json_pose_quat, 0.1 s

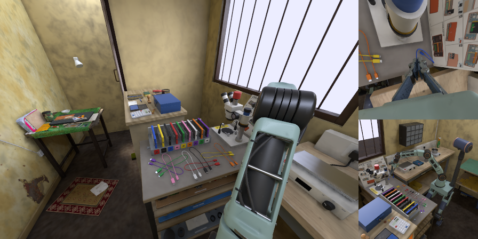R 425 -540 966, 16 -30 -94, 11 -94 32, 2. Base. Camera 6 107 1391, 83 -27 -48, -31 -95 0
{"arm": {"position": [0.425, -0.540, 0.966], "rotation": [0.158, 0.983, 0.065, 0.070], "gripper": 0.002}, "base": [0.000, 0.000, 0.000]}

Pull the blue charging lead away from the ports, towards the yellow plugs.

{"arm": {"position": [0.416, -0.504, 0.929], "rotation": [0.115, 0.991, 0.034, 0.051], "gripper": 0.000}}
